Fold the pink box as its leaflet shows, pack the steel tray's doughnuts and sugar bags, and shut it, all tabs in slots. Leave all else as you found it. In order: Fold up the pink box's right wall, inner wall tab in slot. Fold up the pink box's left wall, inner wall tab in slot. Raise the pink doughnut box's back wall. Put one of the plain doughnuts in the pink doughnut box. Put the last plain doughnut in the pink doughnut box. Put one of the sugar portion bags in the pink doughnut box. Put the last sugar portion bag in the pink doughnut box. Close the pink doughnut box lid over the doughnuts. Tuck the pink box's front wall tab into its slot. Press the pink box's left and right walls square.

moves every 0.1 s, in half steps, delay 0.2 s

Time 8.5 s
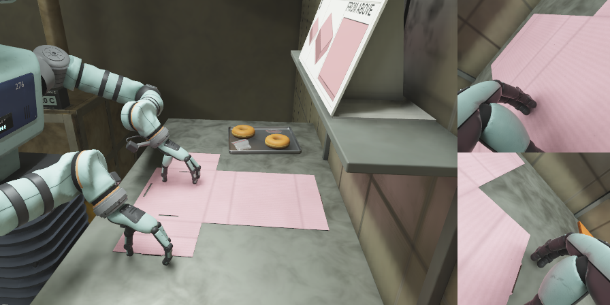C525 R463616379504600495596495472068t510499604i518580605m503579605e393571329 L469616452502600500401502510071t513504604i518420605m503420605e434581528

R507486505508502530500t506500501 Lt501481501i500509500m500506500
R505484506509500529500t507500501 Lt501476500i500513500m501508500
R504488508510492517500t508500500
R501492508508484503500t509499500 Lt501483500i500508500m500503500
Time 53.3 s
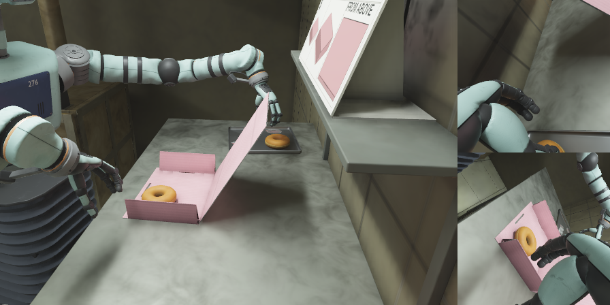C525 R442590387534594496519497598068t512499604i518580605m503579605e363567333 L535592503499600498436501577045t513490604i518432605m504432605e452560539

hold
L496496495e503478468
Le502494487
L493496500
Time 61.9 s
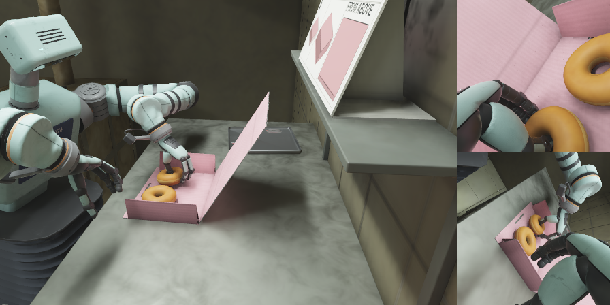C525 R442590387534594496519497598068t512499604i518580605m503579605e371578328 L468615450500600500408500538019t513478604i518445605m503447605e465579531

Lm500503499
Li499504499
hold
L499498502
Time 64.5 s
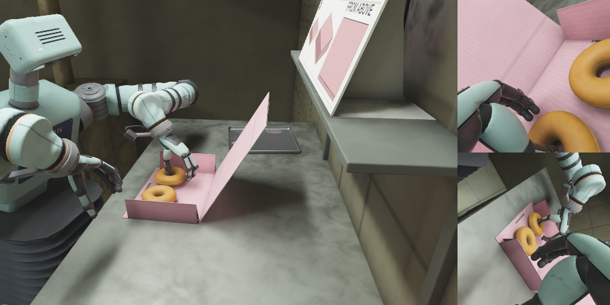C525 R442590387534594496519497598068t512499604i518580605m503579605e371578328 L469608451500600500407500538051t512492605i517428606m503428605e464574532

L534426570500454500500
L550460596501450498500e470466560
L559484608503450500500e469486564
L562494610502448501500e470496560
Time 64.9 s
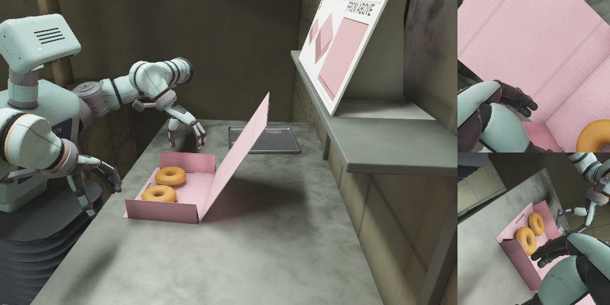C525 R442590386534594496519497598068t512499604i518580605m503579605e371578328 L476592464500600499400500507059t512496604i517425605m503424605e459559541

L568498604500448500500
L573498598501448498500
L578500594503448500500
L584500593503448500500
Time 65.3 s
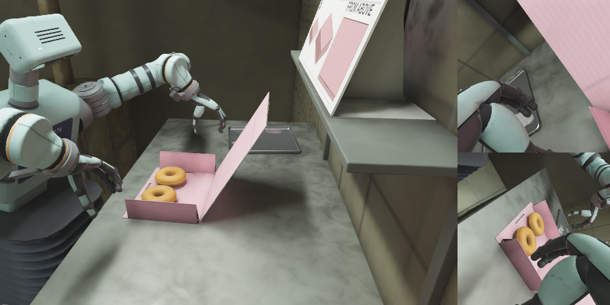C525 R442590387534594496519497598068t512499604i518580605m503579605e371578328 L492592487500600499405499469059t512496604i517424605m503424605e452558553

L588500591503450500500
L586500590501450498500
L586500590502448497500
L587498588504448498500
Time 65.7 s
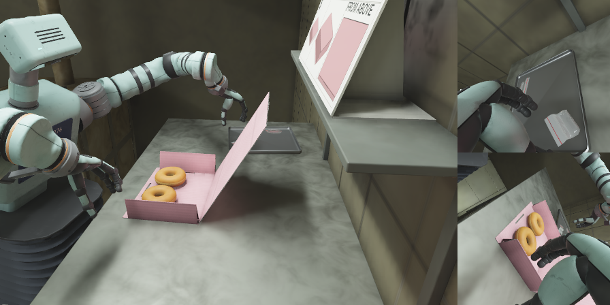C525 R442590387534594496519497598068t512499604i518580605m503579605e371578328 L511592506499600499424498435059t512496604i517424605m503424605e452558554

L585498587504448498500
L584500586502450497500
L570506574502458497500
L556512559502466497500
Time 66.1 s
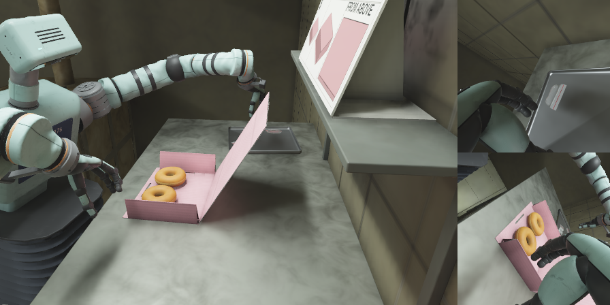C525 R442590387534594496519497598068t512499604i518580605m503579605e371578328 L531591525499600499455498411059t512496604i517424605m503424605e458560544

L549514552502470497500
L539524542504476498500
L522544528
L510542514504498498500
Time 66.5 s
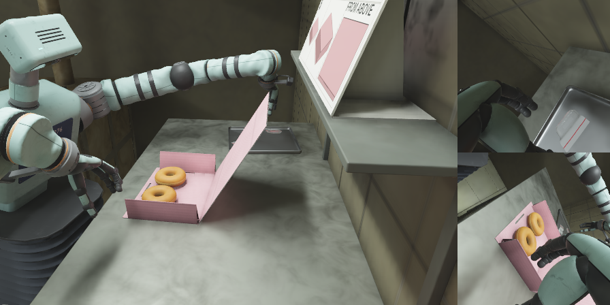C525 R442590387534594496519497598068t512499604i518580605m503579605e371578328 L543595537499600498477498403059t512496604i517424605m503424605e464564527

L501522508
L496504502
hold
L493498500501500498500
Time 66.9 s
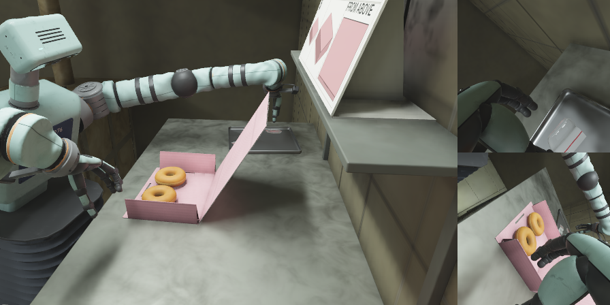C525 R442590387534594496519497598068t512499604i518580605m503579605e371578328 L545601539499600499478499402059t512496604i517424605m503424605e465567524

hold
hold
L493498500
L493510500t500499500i500501500m500501500
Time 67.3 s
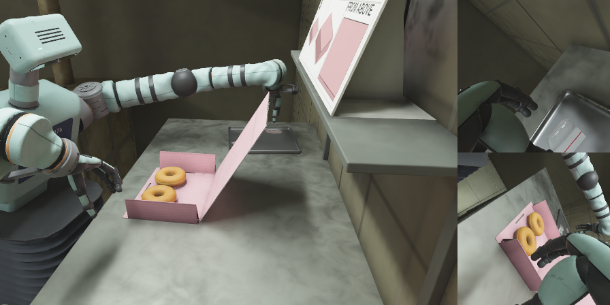C525 R442590387534594496519497598068t512499604i518580605m503579605e371578328 L545601538500600500478500402059t512496604i517424605m503424605e465567525

L492532501
L490548503
L492552501
L492544501t500494500i500505500m500505500
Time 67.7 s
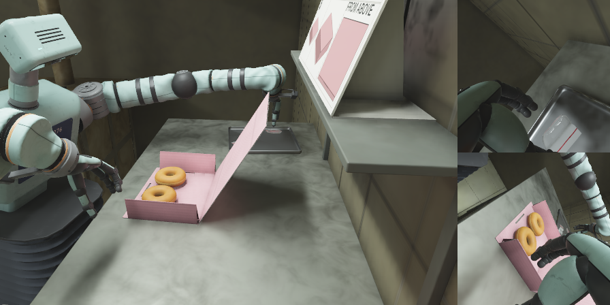C525 R442590387534594496519497598068t512499604i518580605m503579605e371578328 L545608539500600500478500402058t512496604i517425605m503425605e465570529

L492532501t500489500i500510500m500511500
L493518500t500488500i500511500m500512500
Lt500489500i500511500m500512500
Lt500490500i500512500m500512500
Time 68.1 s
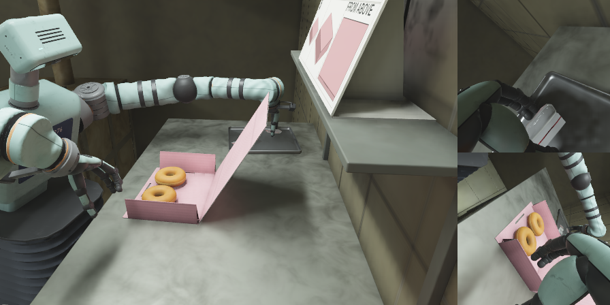C525 R442590387534594496519497598068t512499604i518580605m503579605e371578328 L544615539500600500478500402040t512487605i517434606m503434605e464574532

Lt500501500i500501500m500500499
Lt501495499i500505499m500502499
Lt501490498i500507498m500504499
Lt501488497i500509498
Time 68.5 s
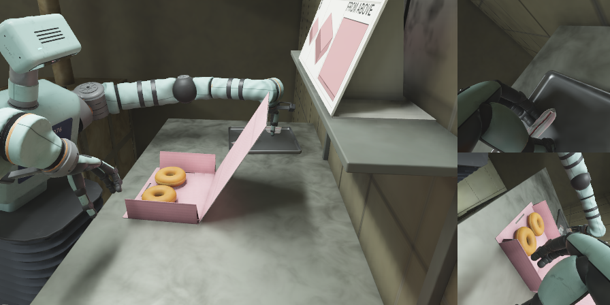C525 R442590387534594496519497598068t512499604i518580605m503579605e371578328 L544615539500600500478500402028t512481604i517441605m503440605e464574532

hold
Lt500495499i500504500m500503500
L494498501
Lt500497500i500503500m500502500
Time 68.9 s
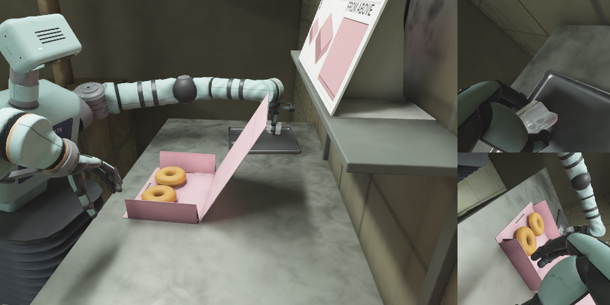C525 R442590387534594496519497598068t512499604i518580605m503579605e371578328 L544616539500600500478500402010t513470602i517449604m503446604e464574532

Lt500496500i500504499m500503500
Lt500496499
Lt500495499i500505499m500503500
hold
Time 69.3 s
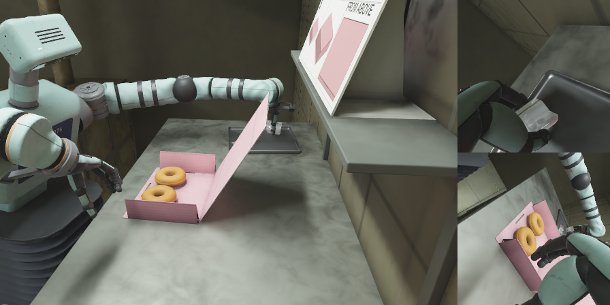C525 R442590387534594496519497598068t512499604i518580605m503579605e371578328 L544616539500600500478500402008t513470603i517450604m503448605e464574532

Lt500495499i500505499
Lt500494498m500503499
Li500505498
Lt501493498m500503499
Li500505498
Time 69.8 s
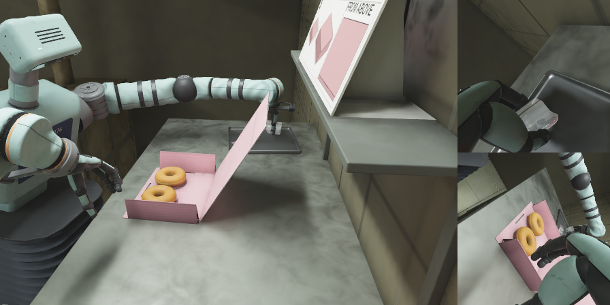C525 R442590387534594496519497598068t512499604i518580605m503579605e371578328 L544616539500600500478500402006t513469603i518451605m503449605e464574532

hold
hold
L496492499
L496482499
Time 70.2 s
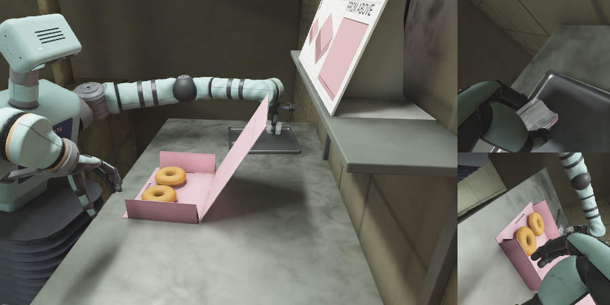C525 R442590387534594496519497598068t512499604i518580605m503579605e371578328 L544616539500600500478500402006t514469603i518451604m503449605e464574532

L494462501
L494442501
L494426501
L494414498
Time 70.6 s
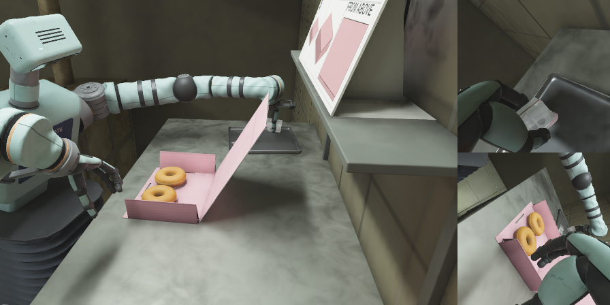C525 R442590387534594496519497598068t512499604i518580605m503579605e371578328 L544610539500600500478500402005t514469603i518451604m503450605e464571531

L494430498
L493466500
hold
hold
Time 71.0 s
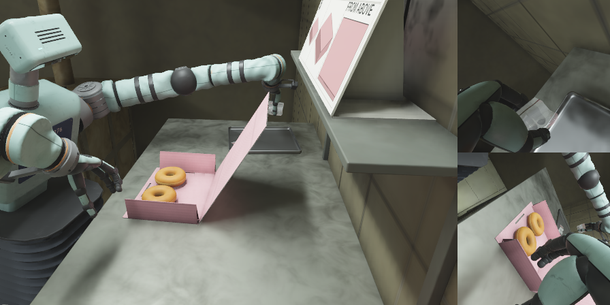C525 R442590387534594496519497598068t512499604i518580605m503579605e371578328 L544595539500600499478499402005t514469603i518451604m503450605e464564524

hold
hold
L480486486500516500500
L468476473500532500500
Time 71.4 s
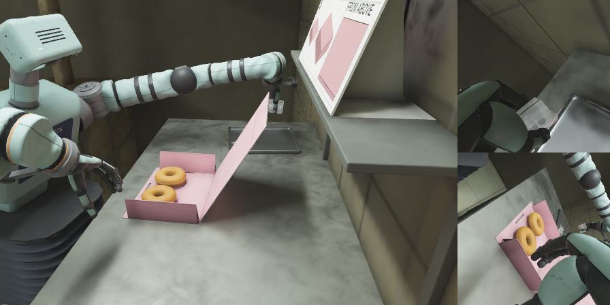C525 R442590387534594496519497598068t512499604i518580605m503579605e371578328 L544595539500600500478500402005t514469603i518451604m503450605e464564524

L452478464500544500500
L438486446499556502500e463494587
L430492436499562502500e461494576
L430496433499562502500e466498559
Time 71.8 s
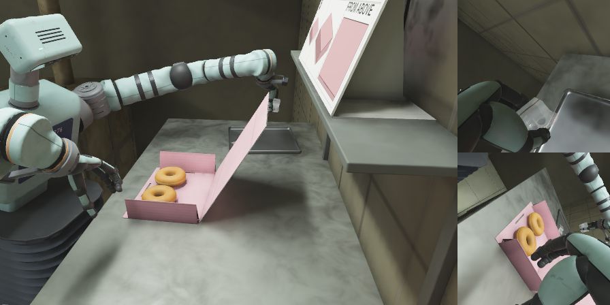C525 R442590387534594496519497598068t512499604i518580605m503579605e371578328 L537592532501600501453501412005t514468603i518451604m503450605e458563546

L431498432498562503500e471500545
L432498433498562503500
L431496434498562503500
L431496434498564503500
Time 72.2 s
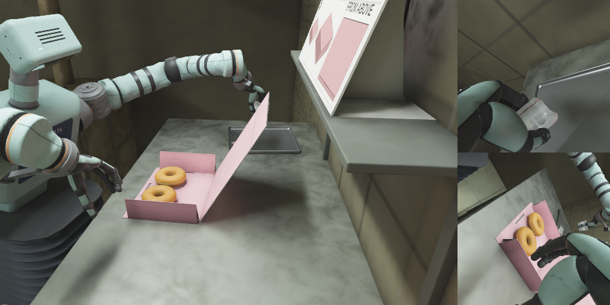C525 R442590387534594496519497598068t512499604i518580605m503579605e371578328 L522592517501600501418502443005t514469603i518451604m503450605e450563558

L431496434498564503500
L431498434499562502500
L431498432499564502500
L431496432498564503500
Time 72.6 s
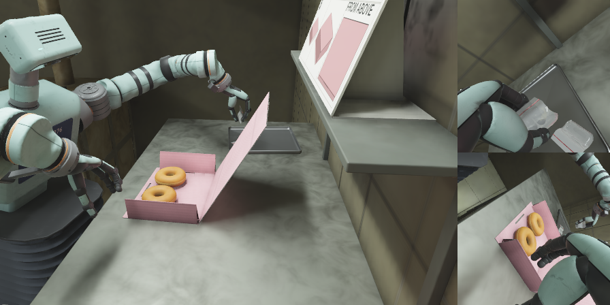C525 R442590387534594496519497598068t512499604i518580605m503579605e371578328 L507592503501600501401501487005t514469603i518451604m503450605e445563564

L434496431499562502500
L439496427499562502500
L448498422499564502500
L457498418499564502500
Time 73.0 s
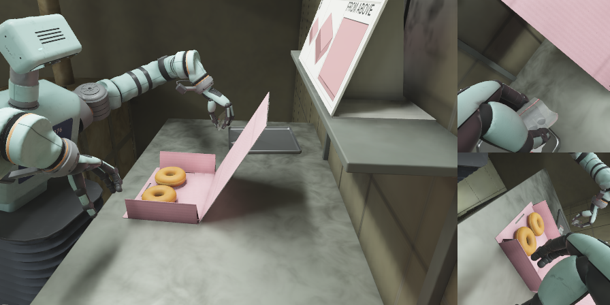C525 R442590387534594496519497598068t512499604i518580605m503579605e371578328 L493592488501600501406501533005t514469603i518451604m503450605e445564564

L469496412499564502500
L477496408499564502500
L482496407497564500500
L485498406497562500500
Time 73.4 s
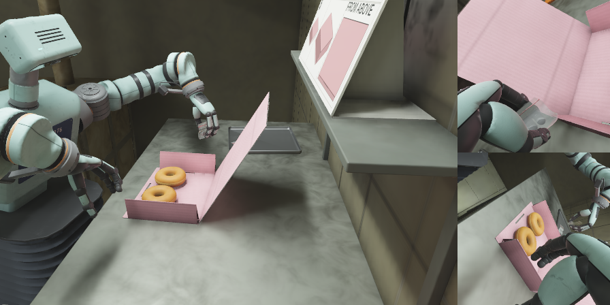C525 R442590387534594496519497598068t512499604i518580605m503579605e371578328 L484592470500600501432499573005t514469603i518451604m503450605e454569554

L487498408499562502500
L486496409497562500500
L489496436498544499500
L494498474498518499500
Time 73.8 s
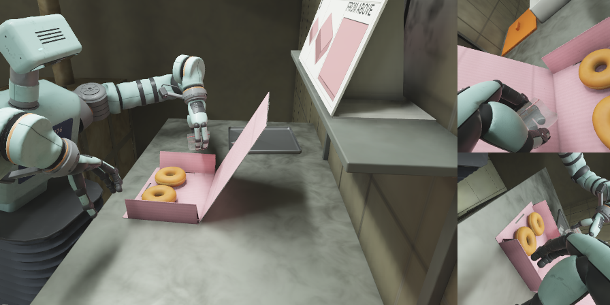C525 R442590387534594496519497598068t512499604i518580605m503579605e371578328 L481592449499600501474499596005t514469603i518451604m503450605e463575536

hold
hold
hold
hold
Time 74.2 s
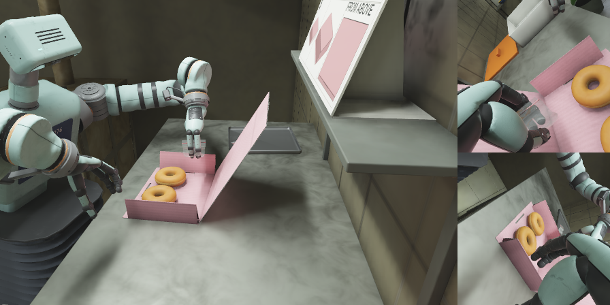C525 R442590387534594496519497598068t512499604i518580605m503579605e371578328 L480592443500600500487500599005t514469603i518451604m503450605e464576532

L495496462500526500500t499493498i499506499m500502500
L488498423500548500500
L487506408500538500500
L485516414498516499500t500492497m501504499
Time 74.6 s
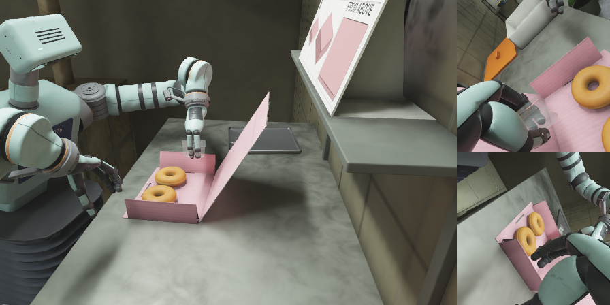C525 R442590387534594496519497598068t512499604i518580605m503579605e371578328 L480592438500600500501500600005t514468603i518451605m503449605e466577522

L487540435
L491566457498500499500
L497582480i500507498
L498584496
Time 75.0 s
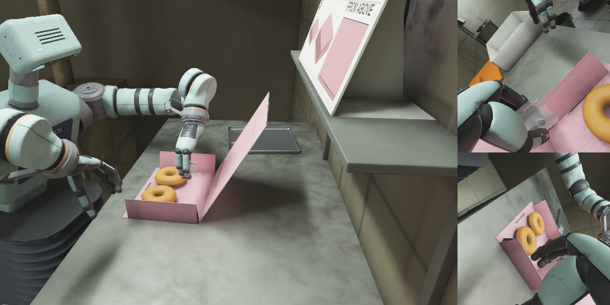C525 R442590386534594496519497598068t512499604i518580605m503579605e371578328 L477599421500600500513500599005t513468603i517451605m504450606e466582509

L497564500
L498536503
L498514503
hold
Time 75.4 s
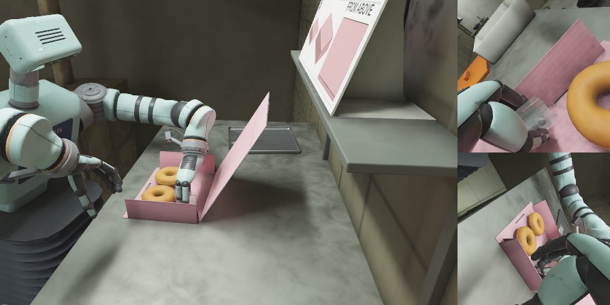C525 R442590387534594496519497598068t512499604i518580605m503579605e371578328 L477615419500600500513500599005t513468603i518452605m504450606e466591510

hold
hold
L498498506t501496499i500503499m500501500
L499498509t500500501i500499500m500500501
L500498510t500501500m500499500
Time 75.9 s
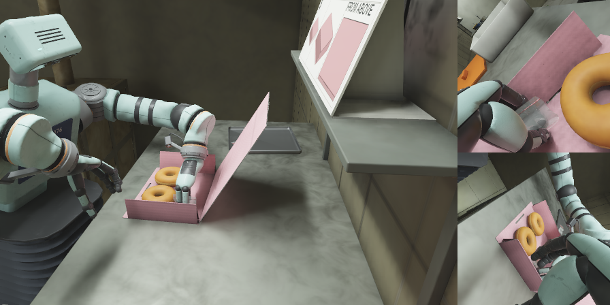C525 R442590386534594496519497598068t512499604i518580605m503579605e371578328 L477616419500600500513500599004t513468603i518452605m504450606e466592510

L500498510t500501500i500499500m500498500
L500500510t500502499i500498500m500498499
L500498510t500503500i500497500m500497500
L500498510t500510500i500489499m500491499
